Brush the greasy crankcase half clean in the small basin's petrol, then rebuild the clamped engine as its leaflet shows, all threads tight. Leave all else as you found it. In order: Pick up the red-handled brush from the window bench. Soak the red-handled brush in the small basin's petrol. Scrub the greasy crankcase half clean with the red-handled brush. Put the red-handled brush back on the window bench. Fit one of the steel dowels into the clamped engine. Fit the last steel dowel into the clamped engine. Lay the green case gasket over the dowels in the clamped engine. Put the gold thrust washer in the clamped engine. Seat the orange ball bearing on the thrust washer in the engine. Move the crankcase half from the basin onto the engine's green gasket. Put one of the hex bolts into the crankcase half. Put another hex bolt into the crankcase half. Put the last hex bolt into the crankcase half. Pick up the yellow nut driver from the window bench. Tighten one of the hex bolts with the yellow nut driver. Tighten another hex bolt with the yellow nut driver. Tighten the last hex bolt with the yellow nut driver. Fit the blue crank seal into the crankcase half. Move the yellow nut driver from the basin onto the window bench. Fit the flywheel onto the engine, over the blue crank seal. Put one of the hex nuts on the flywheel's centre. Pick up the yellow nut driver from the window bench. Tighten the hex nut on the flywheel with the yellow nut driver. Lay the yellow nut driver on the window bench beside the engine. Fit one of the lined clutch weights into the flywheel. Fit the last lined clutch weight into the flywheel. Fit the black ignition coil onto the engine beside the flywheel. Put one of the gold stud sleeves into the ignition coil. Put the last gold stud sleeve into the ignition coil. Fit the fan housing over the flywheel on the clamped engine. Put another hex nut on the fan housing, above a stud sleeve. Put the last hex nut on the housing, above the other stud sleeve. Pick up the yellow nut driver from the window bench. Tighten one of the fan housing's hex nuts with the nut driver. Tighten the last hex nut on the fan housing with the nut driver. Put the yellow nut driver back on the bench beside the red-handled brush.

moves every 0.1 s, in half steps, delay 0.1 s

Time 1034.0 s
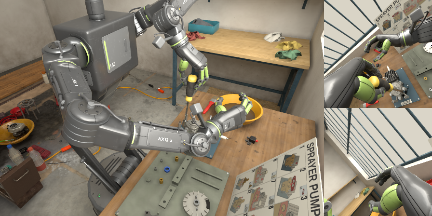C537 R559596394526503597592471476048t515515624i524579626m507578625r490540566l479539560e456576341 L524589405497600509408493539022t515471624i521435625m504433625r487439621l472438609e531527483

R554514481487542505500e503528506
R544524486487536513500e499530506
R533534493486530519500e501534508
R522542502485520525500e503536510
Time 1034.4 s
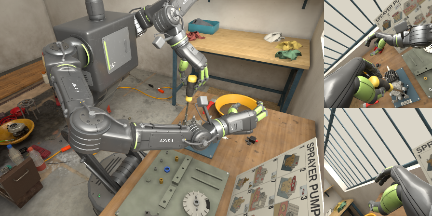C537 R572600389553513584583472452048t515515624i524579626m507578625r490540566l479539560e456582343 L524589405497600509408493539022t515471624i521435625m504433625r487439621l472438609e530527483

R508546517485508529500e501534510 Lt501484496m501509496
R495544528485498529500e499534510
R482540542487486527500e497532510
R468530553492476523500e497532510 Lt501482495i499510497m500507497
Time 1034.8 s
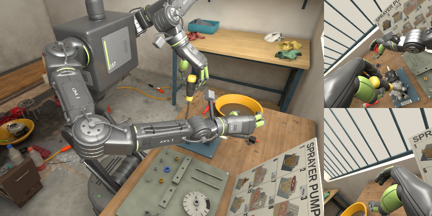C537 R573612392551533580586485451048t515515624i524579626m507578625r490540566l479539560e455590345 L524589405497600509408493539023t515472624i521435625m504434625r487439621l472438609e531527483

R455516564494464516500e497530510
R446504559497460510500 Lt502481494m500508497
R442498538501460506500
R443500510509464509500e483528504
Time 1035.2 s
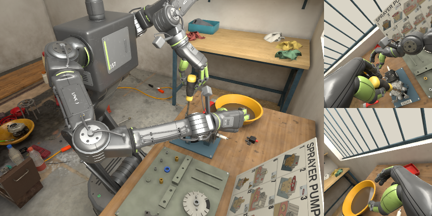C537 R562616404525540588597494476048t515515624i524579626m507578625r490540566l479539560e454596346 L524589406497600509408493539022t515472624i521435625m503434625r487439621l472438609e530527483

R443496492518470516500e484518500
R443488486522472518500
R443484484524474517500
R445478486525474513500
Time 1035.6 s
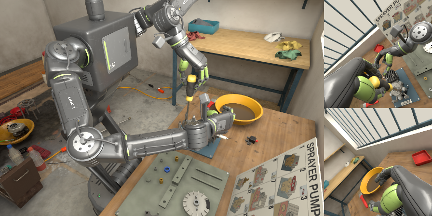C537 R549614403499529596600506499048t515515624i524579626m507578625r490540566l479539560e450601346 L524589405497600509408493539022t516472624i521435625m503434625r487439621l472438609e530527483

R447474485521476508500
R451472483519478506500
R455474483520480504500
R461476486516482500500
